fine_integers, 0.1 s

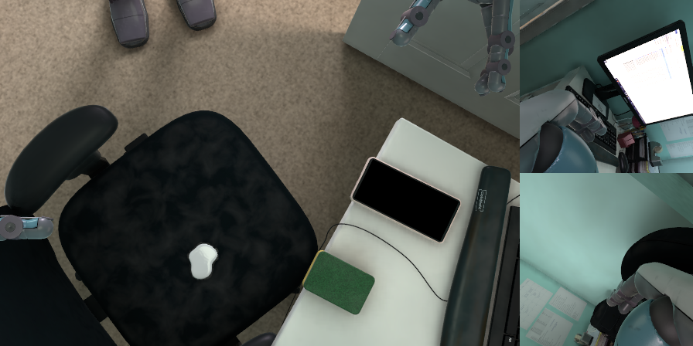R 698 -139 1102, 55 83 -4, 83 -55 -4, 119, tips 21 -14 152, 30 130 154, 6 130 155. L 566 378 1012, 83 -56 2, -52 -77 38, 117, tips 21 11 153, 30 -126 155, 6 -128 154. Camera 688 114 1678, -7 2 -100, 26 96 0
69834,-13915,110176,-16688,-8570,-15728,11900,2125,-1353,15192,2996,12955,15362,572,13023,15453,56572,37755,101219,18156,-1839,16462,11716,2148,1054,15286,2985,-12619,15464,580,-12784,15444

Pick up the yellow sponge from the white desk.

69668,-13760,110075,-16690,-8566,-15721,11900,2125,-1353,15192,2996,12954,15362,572,13023,15453,58787,34605,100912,19292,-2799,15815,11348,2148,654,15386,2985,-12419,15564,580,-12584,15444
